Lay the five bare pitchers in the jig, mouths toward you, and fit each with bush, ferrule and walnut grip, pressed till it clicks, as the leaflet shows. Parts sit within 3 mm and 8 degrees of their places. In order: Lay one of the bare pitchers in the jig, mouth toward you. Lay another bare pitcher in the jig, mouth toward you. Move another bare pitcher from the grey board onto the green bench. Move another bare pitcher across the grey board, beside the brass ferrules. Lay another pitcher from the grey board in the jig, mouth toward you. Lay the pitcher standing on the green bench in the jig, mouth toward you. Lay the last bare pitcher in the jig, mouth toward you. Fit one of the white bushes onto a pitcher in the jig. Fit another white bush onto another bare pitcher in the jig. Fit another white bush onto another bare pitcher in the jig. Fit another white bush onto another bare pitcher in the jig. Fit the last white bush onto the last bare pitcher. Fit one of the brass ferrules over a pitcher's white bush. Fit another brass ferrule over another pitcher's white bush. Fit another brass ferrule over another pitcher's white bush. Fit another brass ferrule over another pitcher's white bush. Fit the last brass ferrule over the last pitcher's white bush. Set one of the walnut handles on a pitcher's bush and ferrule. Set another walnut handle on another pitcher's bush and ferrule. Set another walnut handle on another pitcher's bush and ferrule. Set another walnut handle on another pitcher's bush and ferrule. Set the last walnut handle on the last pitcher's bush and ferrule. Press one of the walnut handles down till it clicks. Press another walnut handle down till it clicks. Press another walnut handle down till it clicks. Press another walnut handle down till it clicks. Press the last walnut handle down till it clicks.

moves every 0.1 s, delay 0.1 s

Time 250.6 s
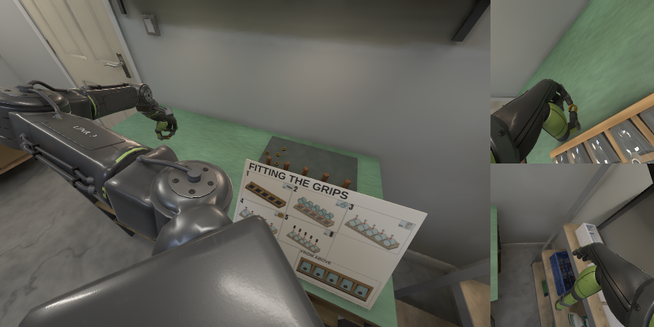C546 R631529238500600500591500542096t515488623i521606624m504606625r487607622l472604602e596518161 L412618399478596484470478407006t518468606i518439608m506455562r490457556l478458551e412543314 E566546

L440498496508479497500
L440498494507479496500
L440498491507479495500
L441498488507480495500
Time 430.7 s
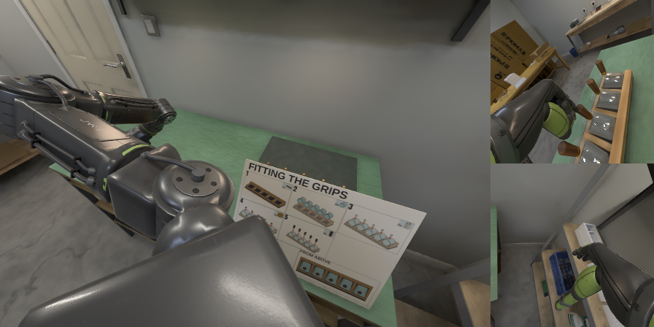C546 R631530238500600500591500542096t515488623i521606624m504606625r487607622l472604602e596518162 L398616373475597499592524532000t521456580i518452625m506457574r490460567l478462560e414540319 E566546

hold
L501508500
L499504500
L498499501
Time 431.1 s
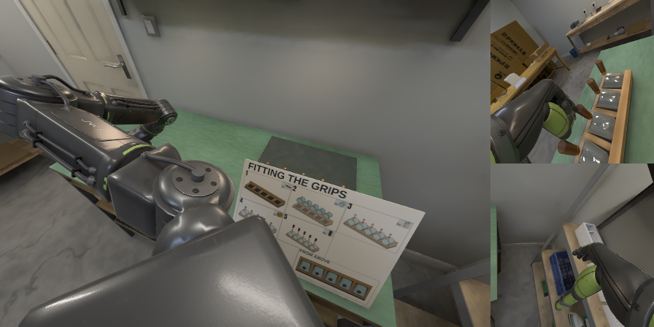C546 R631530238500600500591500542096t515488623i521606624m504606625r487607622l472604602e596518162 L398616374475597499592524532000t521456580i517452625m506457574r490460567l478462560e414540319 E566546

L498494501
L499491500
L501492498
hold
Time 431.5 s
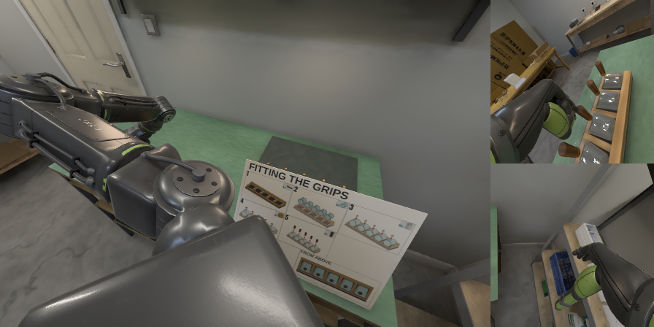C546 R631529238500600499591500542096t515488623i521606624m504606625r487607622l472604602e597518161 L398614373476597499592523532000t521456580i517452625m506457574r490460567l478462560e415538317 E566546

hold
hold
L495493502500500499500
L488488505500500498500
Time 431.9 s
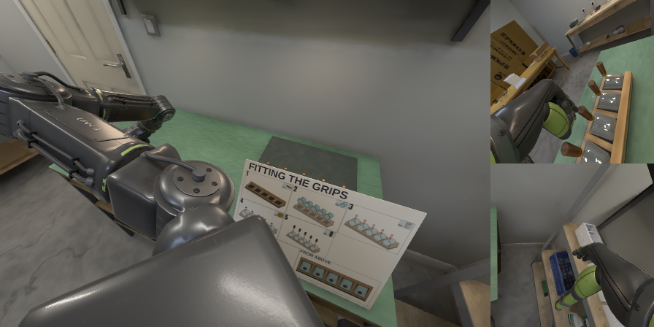C546 R631529238500600500591500542096t515488623i521606624m504606625r487607622l472604602e596518161 L398614373476597499592523532000t521456580i517452625m506457574r490460567l478462560e414538317 E566546

L476490509500500496500
L466495513501500494500
L465498513501500493500
L471499511501500494500
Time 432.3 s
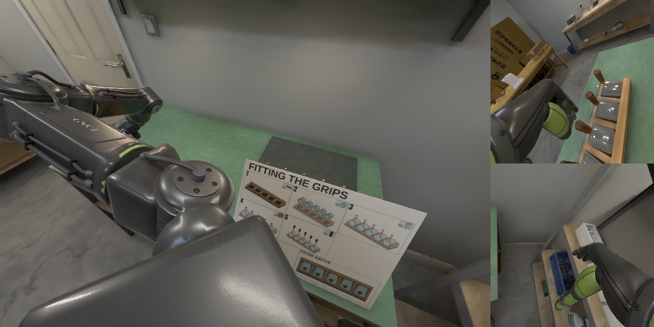C546 R631529238500600500591500542096t515488623i521606624m504606625r487607622l472604602e596518161 L386611378483599499593516532000t521456580i517452625m506457574r490460567l478462560e414539316 E566546

L482502507
L491505503500501499500
L498507501
L501508500
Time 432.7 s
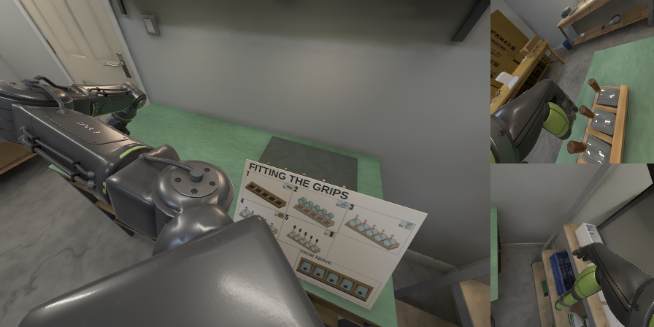C546 R632529238500600500591500542096t515488623i521606624m504606625r487607622l472604602e597518161 L379613381488599499594511531000t521456580i517452625m506457574r490460567l478462560e414542318 E566546

L501507499
L501505499
L501505499
L502505499
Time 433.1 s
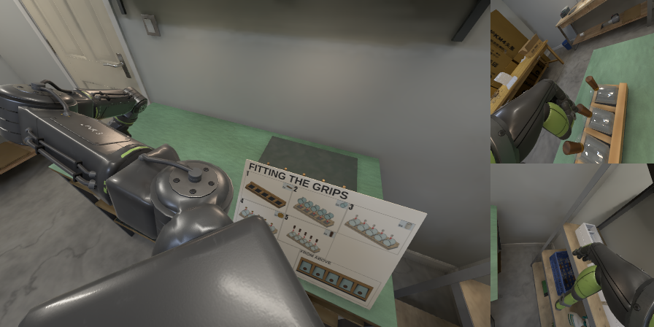C546 R632529237500600500591500542096t515488623i521606624m504606625r487607622l472604602e597518161 L379616381488599499594512531000t521456580i517452625m506457574r490460567l478462560e414543318 E566546

L503507500
L503509500
L503509501
L502508501500500499500
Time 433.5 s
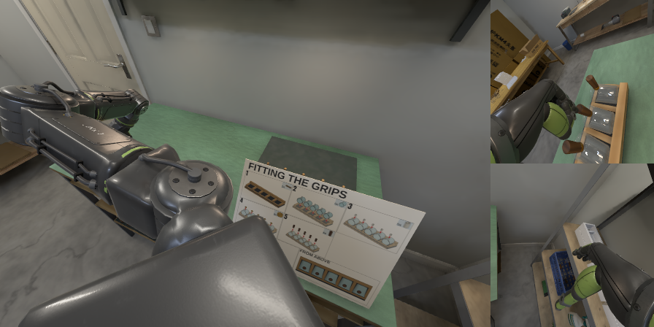C546 R631530238500600500591500542096t515488623i521606624m504606625r487607622l472604602e596518162 L379616381487599499594513532000t521456580i517454624m506457574r490460567l478462560e414543319 E566546

L501504502i499497501
L499500502
L499495501i500497501
L500491500
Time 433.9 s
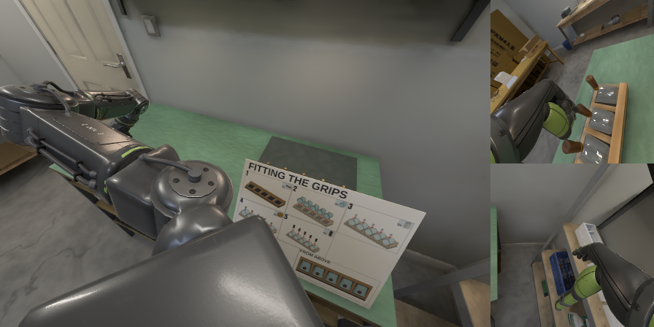C546 R631529238500600500591500542096t515488623i521606624m504606625r487607622l472604602e596518161 L380616381488599499594512532000t521456580i517452625m506457574r490460567l478462560e414543318 E566546

L500491499i500501500
hold
hold
hold
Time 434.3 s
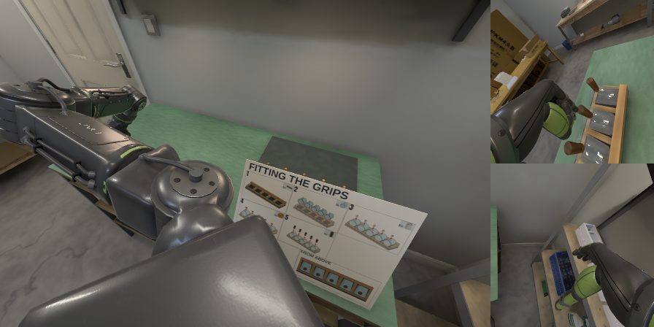C546 R632529237500600500591500542096t515488623i521606624m504606625r487607622l472604602e597518161 L379614381488599499594512532000t521456580i517452625m506457574r490460567l478462560e414542318 E566546

L495493502500502501500
L488489505500505502500
L476491509501510505500
L467496512501513507500
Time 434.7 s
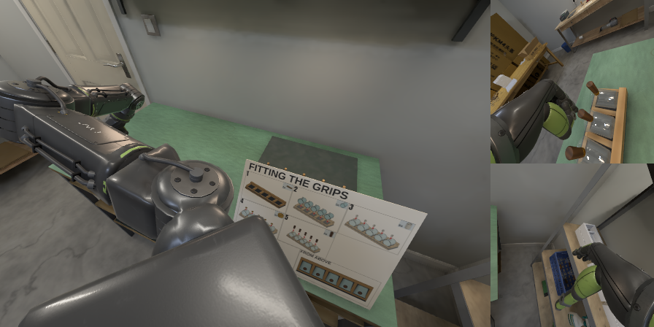C546 R631529238500600500591500542096t515488623i521606624m504606625r487607622l472604602e597518161 L375611383485599500595514526000t521456580i517452625m506457574r490460567l478462560e414541317 E566546

L468498512501513506500
L474499511501512505500
L482503507501508504500
L491506504501504503500
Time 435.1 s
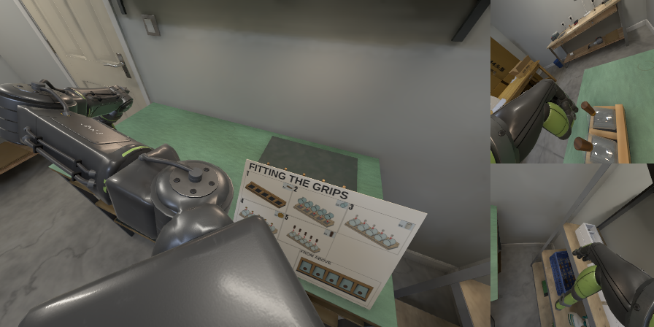C546 R632529238500600500591500542096t515488623i521606624m504606625r487607622l472604602e597518161 L362611388478597504597522509000t521456580i517452625m506457574r490460567l478462560e414543318 E566546

L498507501
L500507499
L501507499500500500500
L501505499
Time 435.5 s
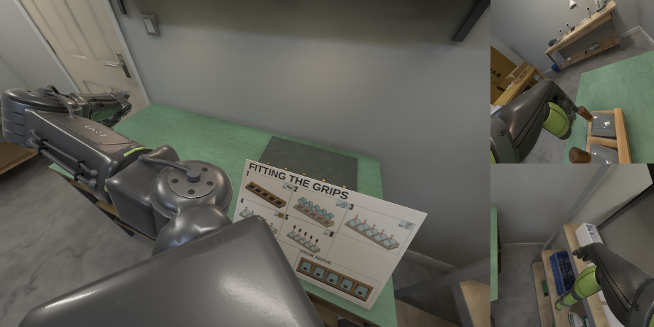C546 R632529237500600500591500542096t515488623i521606624m504606625r487607622l472604602e597518161 L360615389476597505597523507000t521456580i517452625m506457574r490460567l478462560e414545319 E566546

L502505499
L503505499
L504507500
L504509501
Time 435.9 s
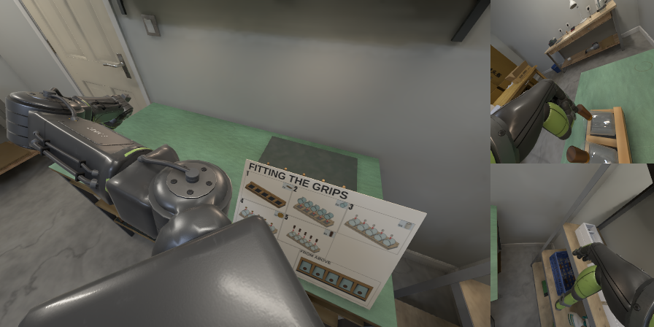C546 R631529238500600500591500542096t515488623i521606624m504606625r487607622l472604602e596518161 L360616389476597505597524507000t521456580i517452624m506457574r490460567l478462560e414546320 E566546

hold
hold
L500504501
L499499501
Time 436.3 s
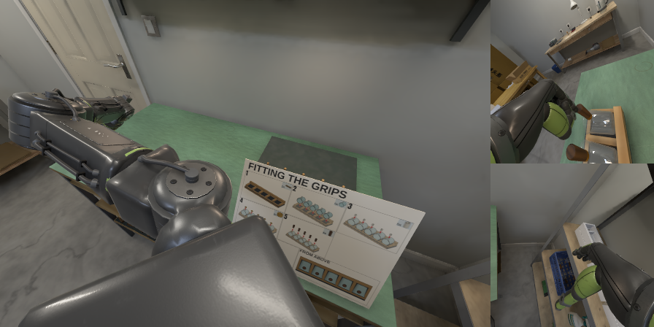C546 R631530238500600500591500542096t515488623i521606624m504606625r487607622l472604602e596518162 L360616389475597505597524507000t521456580i517452625m506457574r490460567l478462560e414546320 E566546

L499494501
L500490500i500501500
L500491498
hold
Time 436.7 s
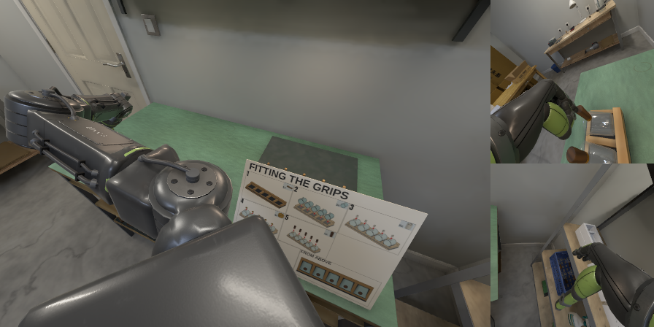C546 R631529238500600499591500542096t515488623i521606624m504606625r487607622l472604602e597518161 L360614389476597505597523507000t521456580i517452625m506457574r490460567l478462560e414545318 E566546

L501497499
hold
L501499500
hold
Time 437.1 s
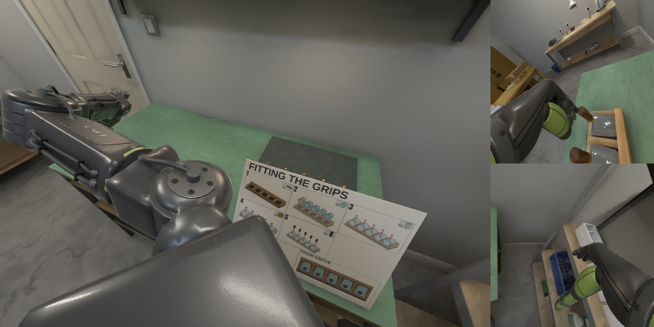C546 R632529238500600500591500542096t515488623i521606624m504606625r487607622l472604602e597518161 L360613389476597505597523507000t521456580i517453624m506457574r490460567l478462560e414545319 E566546

L501493499
L501484499
L500476498
L500471497
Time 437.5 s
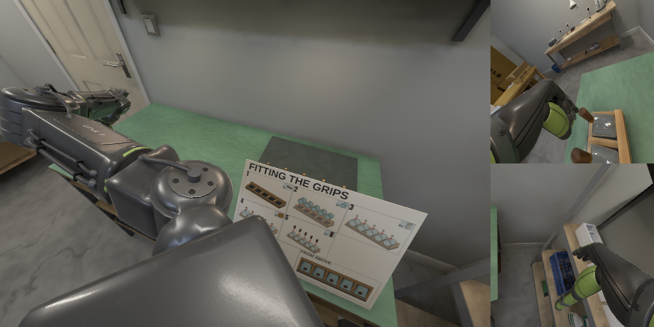C546 R632529237500600500591500542096t515488623i521606624m504606625r487607622l472604602e597518161 L360609389476597505597523507000t521456580i517453624m506457574r490460567l478462560e414542317 E566546

L498470493
L495471487
L492473480
L489475474
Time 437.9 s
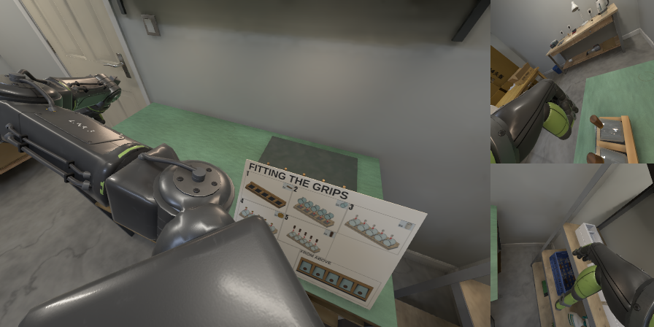C546 R632529237500600500591500542096t515488623i521606624m504606625r487607622l472604602e597518161 L359597385476597505597523507000t521456580i517453624m506457574r490460567l478462560e412535310 E566546

L489479473
L491483476e499484481
L493487481e511467495
L495490486e518461505
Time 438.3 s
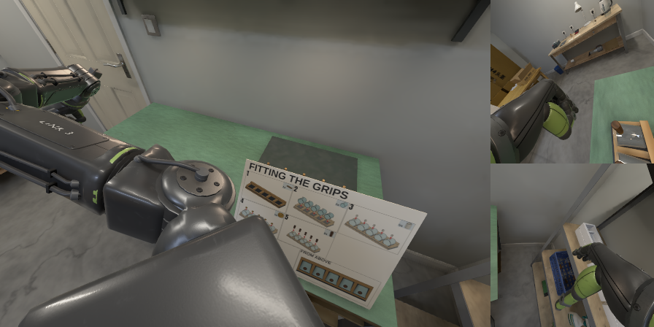C546 R632529238500600500591500542096t515488623i521606624m504606625r487607622l472604602e597518161 L354589374476597505597523507000t521456580i517453624m506457574r490460567l478462560e413525303 E566546

L497492491e515473507
L499494494e509485505
L500496496e506491503
hold
